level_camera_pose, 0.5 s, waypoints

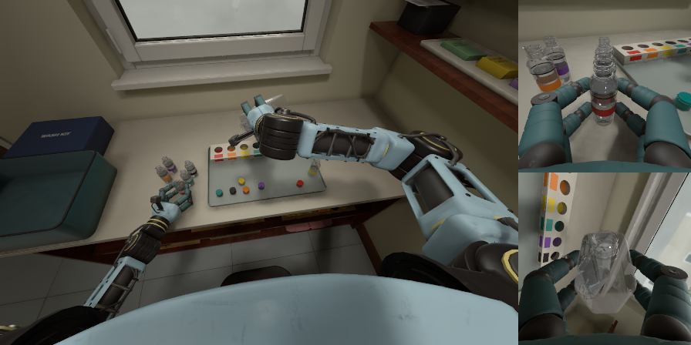R -6 324 401, -19 51 84, -40 -82 41, 50, tips 19 -33 131, 19 33 131, -19 33 131, -19 -33 131. L -282 560 302, 16 24 96, 99 1 -17, 25, tips 18 19 130, 19 -22 130, -19 -22 131, -19 20 131. Base. Head -8 56. Camera 604, 0 83 56, 100 0 0
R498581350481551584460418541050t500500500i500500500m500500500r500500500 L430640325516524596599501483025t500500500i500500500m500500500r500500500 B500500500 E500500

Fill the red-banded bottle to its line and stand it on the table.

R498581350481551584460418541035t500519496i500473492m500472492r500528492 L430640325516524596599501483011t500484494i500524490m500526489r500474489
